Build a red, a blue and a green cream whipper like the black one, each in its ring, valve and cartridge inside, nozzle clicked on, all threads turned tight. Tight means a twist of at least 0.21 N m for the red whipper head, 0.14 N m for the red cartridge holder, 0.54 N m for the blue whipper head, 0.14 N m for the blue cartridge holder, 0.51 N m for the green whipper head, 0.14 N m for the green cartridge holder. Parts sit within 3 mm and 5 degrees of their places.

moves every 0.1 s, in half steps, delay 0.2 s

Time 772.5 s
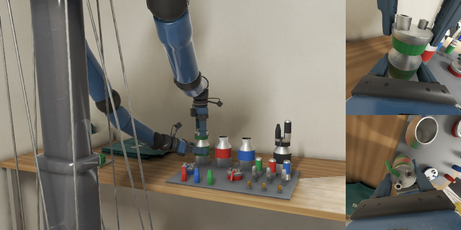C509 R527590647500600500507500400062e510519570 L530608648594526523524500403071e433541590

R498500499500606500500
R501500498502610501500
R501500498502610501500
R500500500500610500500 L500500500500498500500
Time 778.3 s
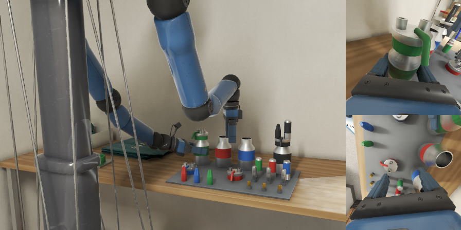C509 R558590603500600501500499600080e516544534 L530608647595526519520499402071e433540591

R553546427498488499500
R539542446498492499500
R526534464498494499500
R511520481
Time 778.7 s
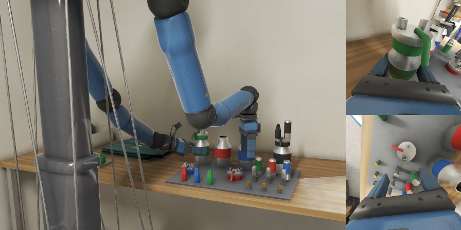C509 R570601586500600500491500600080e517547525 L530608647595526519520499402071e434540591

hold
R500498500500500500500
hold
R500500500500500500460
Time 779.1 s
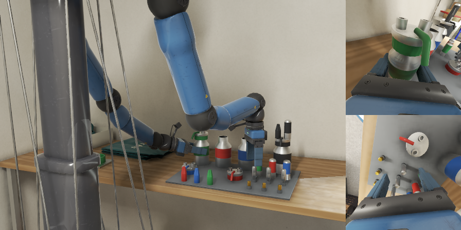C509 R572604582500600500489500599080e517547524 L530608647595526519520499402071e433540591

R500514500500500500460
R500528500500500500460
R500532500
R500532500500500500460
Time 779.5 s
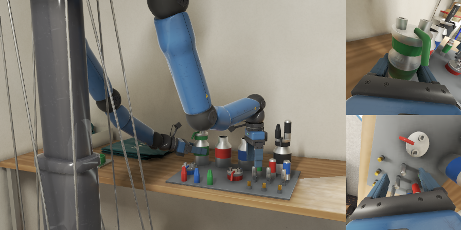C509 R573609582500600500489500599065e517547525 L530608647595526520520499402071e434540591

R500526500
R498518499
R498510499
hold
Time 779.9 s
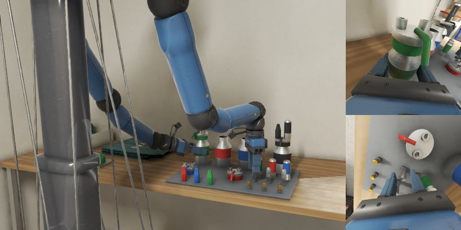C509 R573613583500600500489500599032e518547525 L530608647595526520520499402071e433540591

hold
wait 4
R501498498500500500476
hold
hold
